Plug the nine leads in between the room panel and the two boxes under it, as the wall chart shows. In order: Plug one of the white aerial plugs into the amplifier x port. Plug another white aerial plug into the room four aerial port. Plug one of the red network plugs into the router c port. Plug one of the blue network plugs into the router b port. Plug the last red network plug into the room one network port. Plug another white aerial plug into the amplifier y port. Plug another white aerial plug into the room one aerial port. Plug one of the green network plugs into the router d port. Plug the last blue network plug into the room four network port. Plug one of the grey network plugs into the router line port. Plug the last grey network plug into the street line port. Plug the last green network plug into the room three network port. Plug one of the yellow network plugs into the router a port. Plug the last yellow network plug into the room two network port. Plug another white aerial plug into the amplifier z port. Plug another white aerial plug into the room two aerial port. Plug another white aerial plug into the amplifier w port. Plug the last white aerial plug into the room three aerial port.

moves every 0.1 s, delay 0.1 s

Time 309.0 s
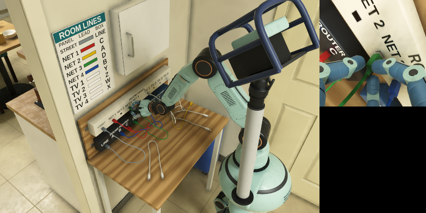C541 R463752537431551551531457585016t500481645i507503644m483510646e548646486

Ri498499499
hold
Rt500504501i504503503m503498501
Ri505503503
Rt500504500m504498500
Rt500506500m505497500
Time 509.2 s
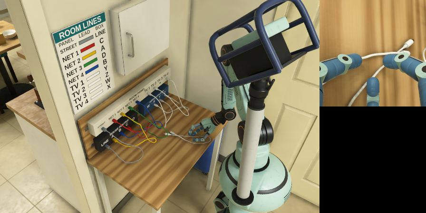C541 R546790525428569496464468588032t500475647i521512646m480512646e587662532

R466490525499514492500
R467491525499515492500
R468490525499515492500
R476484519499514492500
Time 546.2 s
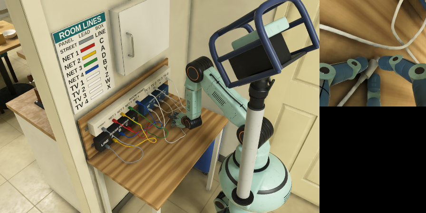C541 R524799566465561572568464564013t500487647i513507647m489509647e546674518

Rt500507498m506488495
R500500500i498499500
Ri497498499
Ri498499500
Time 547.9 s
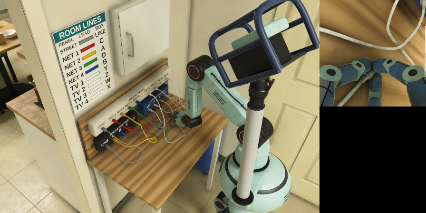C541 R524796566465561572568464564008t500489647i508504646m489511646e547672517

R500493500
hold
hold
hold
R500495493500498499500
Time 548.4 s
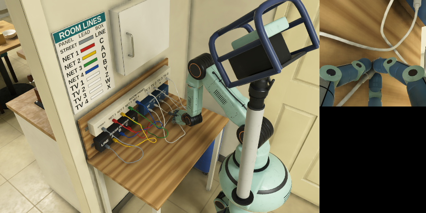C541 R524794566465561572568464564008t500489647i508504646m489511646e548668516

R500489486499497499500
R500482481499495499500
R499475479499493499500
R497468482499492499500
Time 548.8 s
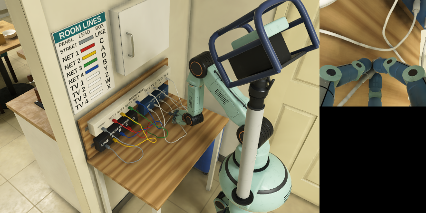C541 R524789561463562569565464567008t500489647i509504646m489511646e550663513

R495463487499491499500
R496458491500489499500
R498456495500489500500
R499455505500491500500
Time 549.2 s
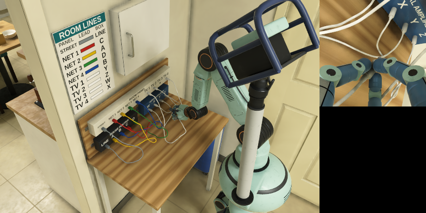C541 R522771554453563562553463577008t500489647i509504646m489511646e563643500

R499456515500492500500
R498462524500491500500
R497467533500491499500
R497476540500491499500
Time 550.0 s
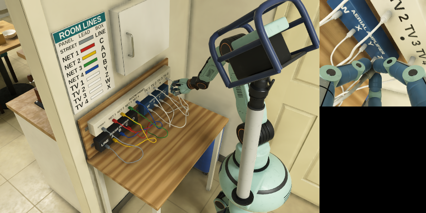C541 R519747581439563548530462588008t500489648i509504646m489510646e577639504

R477510536501494499500
R480508525501496500500
R485505514
R490503507
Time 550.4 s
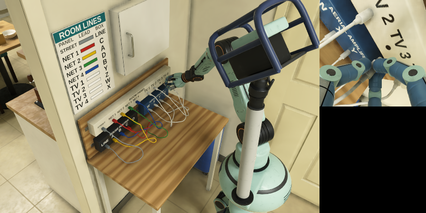C541 R510750595436563544523461589008t500489648i509504646m489510646e573647513

R494502504
hold
hold
hold
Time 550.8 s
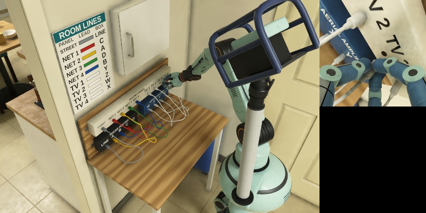C541 R508751596436563544523461589008t500489648i509504646m489510646e572648514

hold
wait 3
R496499503500496500500
R493498505499494500500
R495499505499496499500
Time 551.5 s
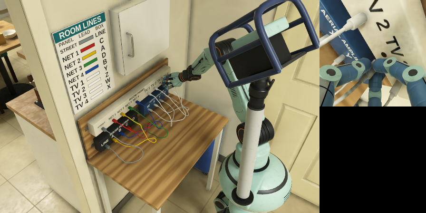C541 R507751597435563542521461590008t500489648i509504646m489510646e572649514

R497501503
R498501502
R498501502
R498501502
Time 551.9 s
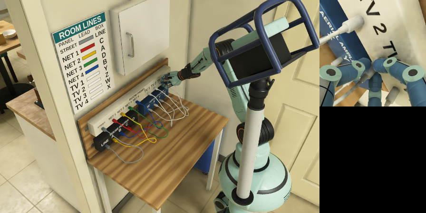C541 R506751598434564539517462591008t500489648i509504646m489510646e572650516

R499501502
hold
R498501501
hold
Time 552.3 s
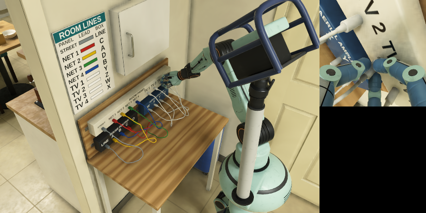C541 R505751599434564539517462591008t500489648i509504646m489510646e571651516

R497500502
hold
R497500502
hold
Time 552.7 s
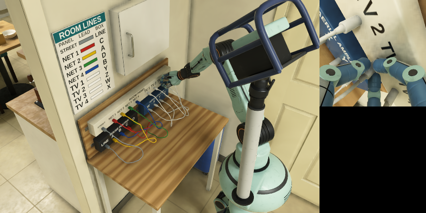C541 R505751599434564540517462591008t500488648i508504646m488509646e571651516

hold
R498501501
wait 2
R497501502
hold
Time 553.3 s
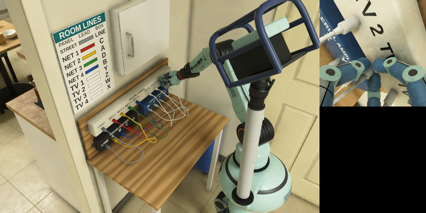C541 R505751599434564540517462591008t500488648i508504646m488509646e571651516

R497501502
R496501502
hold
R497501502
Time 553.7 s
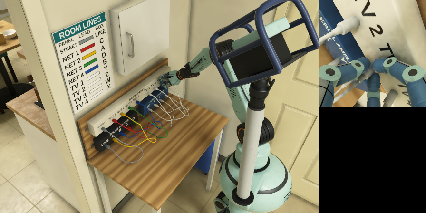C541 R504751599434564539517462591009t500488648i508504646m488508646e571651516

hold
hold
R498500501t500505498m504495498
R500500500t500501500m501500500
R501502498502501503500t500498500i502501500m498501500
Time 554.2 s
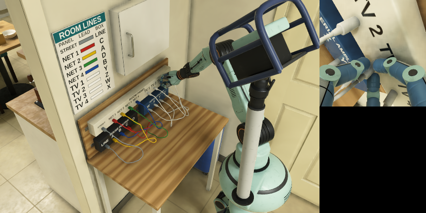C541 R504751599434564539517462591009t500487648i508504646m488508646e571651516

R503504497503503505500t500496500i504502500m496502500
R506505497504505507500t500491499i508505501m493503500
R508506496505506507500t500492498i507504500m492503500
R507505497505505506500t500497498m496501500
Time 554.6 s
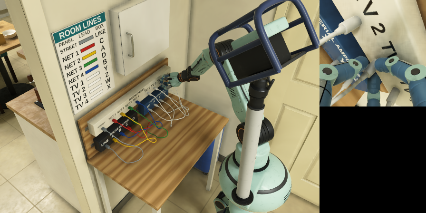C541 R505752598431558545524460588017t500483648i512506646m484510646e571651516

R504503498504503504500t500501499i502502500m501498500
hold
R500500500m503498500
hold
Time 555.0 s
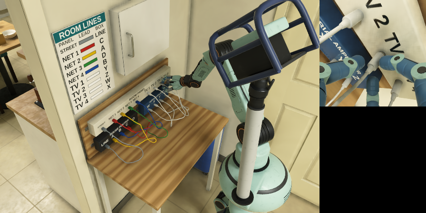C541 R507753598430551551530456585024t500480646i516509646m482511646e571652517

hold
Rt500505500i496498500m504498500
R499500499
Rt500505500i496497500m504498500
Rt500505500i496497500m504498500
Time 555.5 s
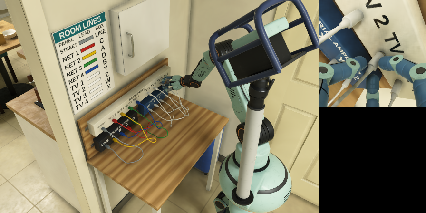C541 R507753598430551551530457585016t500484647i513508647m486508646e571652517

R500499500t500505500i496497500m504498500
R500498501t500505500i500500499m504498500
R499497502t500500499i501500500m504497500
R497497503t500505497i494496497m505497497
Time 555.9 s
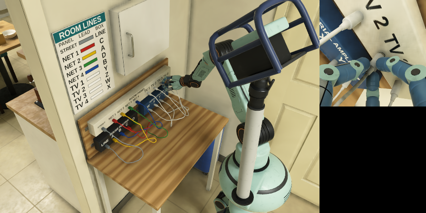C541 R507753598431551551530457585010t500487647i512507647m489507647e571651517

R495498503t500507496i491495496m507496495
R494499504500500501500m506497496
R494499505i494496497
R493499506
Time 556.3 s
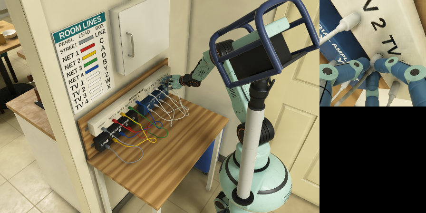C541 R507752598430551551530457585008t500487647i509506646m489505646e571651516

R492498506i496496498
R492498506
R494498505
R495497504
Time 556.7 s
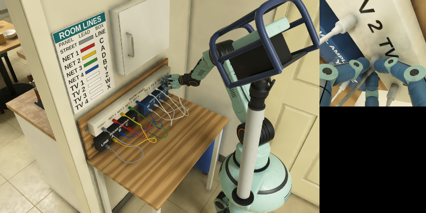C541 R506752599430551551530457585009t500487647i509505646m488505646e570652517

R497498503
R499499501
R500500500
R501500499
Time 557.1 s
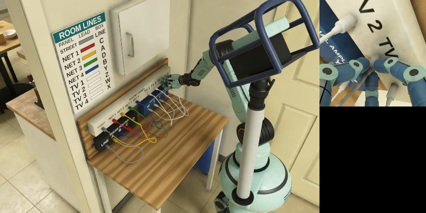C541 R506751599430551551530457585008t500487647i509505646m488505646e571651517

R501500499
R501500500i496495497
hold
Ri495495497
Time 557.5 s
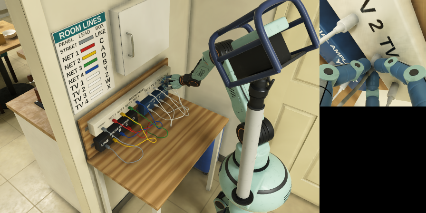C541 R506752598430550551531457585007t500488646i509505646m490506646e571651517

Rt500505498i496497498m504497498
R500500500t500502499i499499499m501499499
R499500500t500499500i501501500m499501500
Rt500497500i503502500m497502500
Rt500495500i505503500m496503500
Rt500491500i509505500m492505500
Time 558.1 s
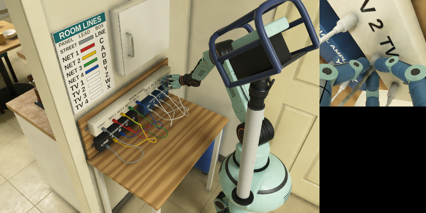C541 R506752598430550551531457585013t500485647i512506646m487507646e571651516

R500499500t500493500i507504500m494504500
R502498499t500496500
R505496497m499501501
R507493494
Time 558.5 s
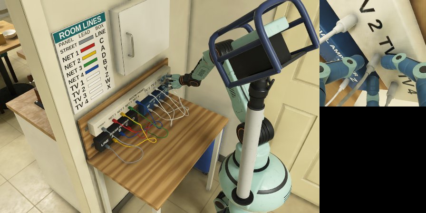C541 R507751598430550551531457585027t500479647i518510646m482511646e571651516

R509491493
R511490492
R513489491
R512489492
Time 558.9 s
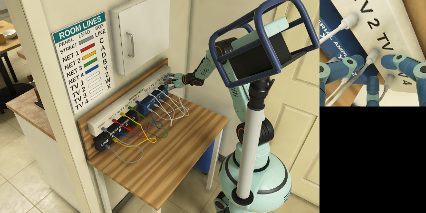C541 R512746594430550551531457585027t500479647i519510646m482511647e574646512

R509492493
R505496496
hold
hold
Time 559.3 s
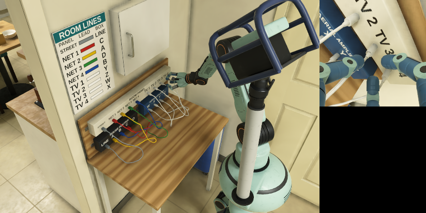C541 R514744592430550551531457585027t500479647i519510646m482511647e576644510

R499491499501499500500t500494500i505503500m495503500
R498482495502498501500t500488500i511507500m489506500
R496482483502495501500
R493486470502491500500
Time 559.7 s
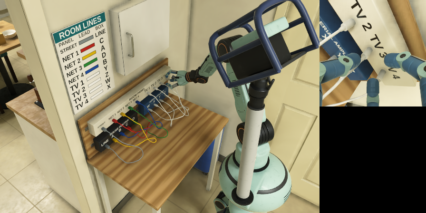C541 R514739591429549550529455585041t500471647i525514646m476514647e577642508

R490493459501488500500t500497500
R488498454499486500500
R492500458498488499500
R498501465498491499500
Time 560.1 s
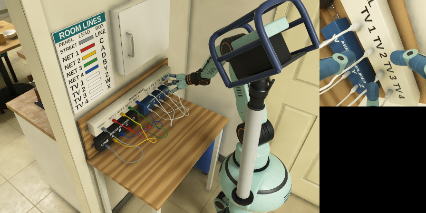C541 R509736570421549536512455588052t500466647i530517646m471517647e579636499

R504501475498495499500
R507500483
R505500492
R502500498499499500500
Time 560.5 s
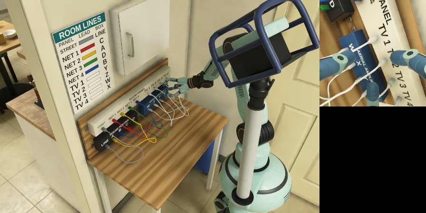C541 R511736562420550532508456590052t500466647i530517646m471517647e580634496

hold
hold
Rt500494500i505503500m495503500
Rt500482500i515509500m484509500
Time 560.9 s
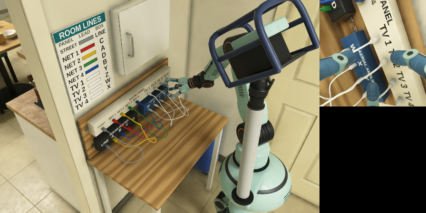C541 R511736562419551531507457590052t500466647i530517646m471517647e580634496

Rt500471500i525514500m475515500
Rt500465500i532518500m468518500
Rt500467499i527515500m472516499
Rt500480499i519511499m480511498
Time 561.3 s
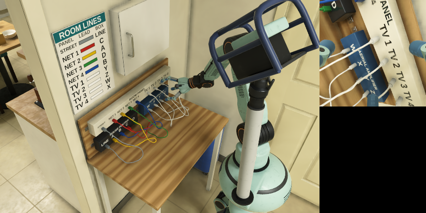C541 R511736562419551531507457590117t500433648i557533648m443533648e580634496

hold
Rt500498500
Ri501501500m499501500
hold
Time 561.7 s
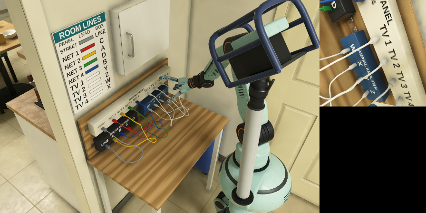C541 R511736562419551531507457590142t500418647i571541646m429541646e580634496

hold
R499495499501500500500t500511500i490494500m510494500
R497490496502500501500t500512500i489494500m511494500
R492489490502499502500t500511500i490494500m510494500
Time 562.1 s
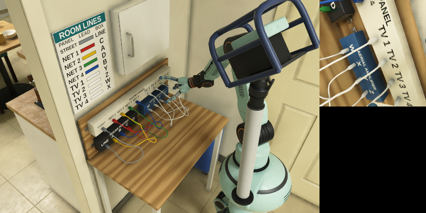C541 R511735562419550531508456590137t500423647i566538647m434538647e581633495

R488490485502498502500t500508500i491494500m509494500
R484492481t500506500i490494500m510494500
R481495477501499501500t500505500i490494500m510494500
R479498474500499502500t500505500i490495500m510495500
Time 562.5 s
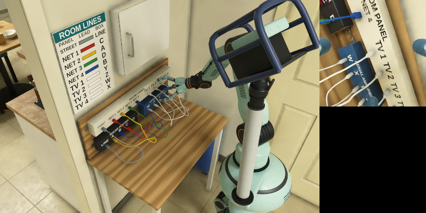C541 R504731554418547531507454588108t500435647i552530647m448530647e580631489

R479500475500500502500t500507500i490494500m510494500
R479502474t500508500i490494500m510494500
R479503474500500501500t500509500i490494500m510494500
R479503474500501501500t500509500i490494500m510494500
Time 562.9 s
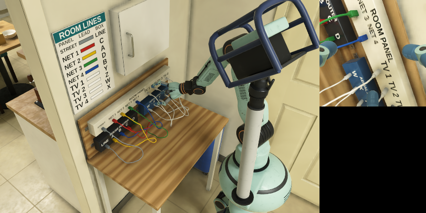C541 R494731542417546531508454588085t500444647i541524647m459524647e577630485

R479503475t500509500i490494500m511494500
R479502475501501500500t500508500i494497500m509495500
R479503475501502500500t500511500i495497500m505498500
R479503474t500512500i496498500m503498500
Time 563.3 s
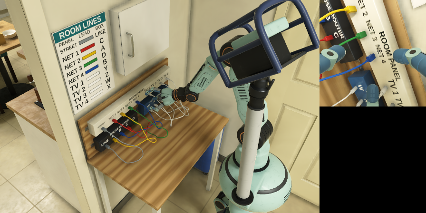C541 R485732532417545534511453588063t500455647i532519647m469518647e573630481

R479503474500501499500t500508500i499499500m501499500
R479502475500501499500t500508498i488493497m512493497
R480503475499501499500t500504500i499500500m501500500
R479503475499501499500t500509498i490494497m509495497
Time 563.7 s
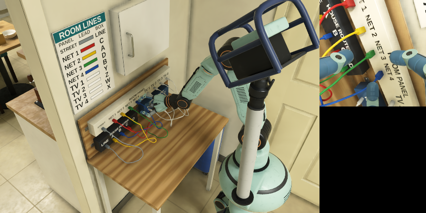C541 R476734520419546536512453588045t500465646i525514646m476514646e569631477

R479503474t500501500i504503501m495503501
R479502474499501499500t500499500
R479502475
R479503475499500500500
